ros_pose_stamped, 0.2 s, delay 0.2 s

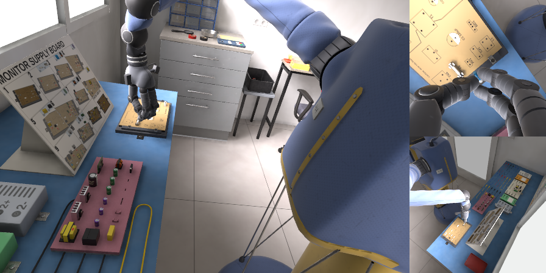R 651 -196 81, -13 -2 -99, -81 57 10, 0, tips 0 -9 175, 15 9 178, -15 4 176. Camera 428 577 531, 0 -84 -53, -98 -11 17
pose: {position: {x: 0.6512, y: -0.1958, z: 0.0809}, orientation: {x: 0.462, y: -0.884, z: -0.022, w: 0.063}}
gripper: {position: 0.0000}
thumb: {thumb_x: 0.0000, thumb_y: -0.0091, thumb_z: 0.1753}
index: {index_x: 0.0152, index_y: 0.0087, index_z: 0.1781}
middle: {middle_x: -0.0152, middle_y: 0.0044, middle_z: 0.1757}

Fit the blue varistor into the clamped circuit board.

pose: {position: {x: 0.6541, y: -0.2126, z: 0.0538}, orientation: {x: 0.459, y: -0.885, z: -0.019, w: 0.066}}
thumb: {thumb_x: 0.0000, thumb_y: -0.0031, thumb_z: 0.1733}
index: {index_x: 0.0152, index_y: -0.0013, index_z: 0.1741}
middle: {middle_x: -0.0152, middle_y: 0.0020, middle_z: 0.1747}
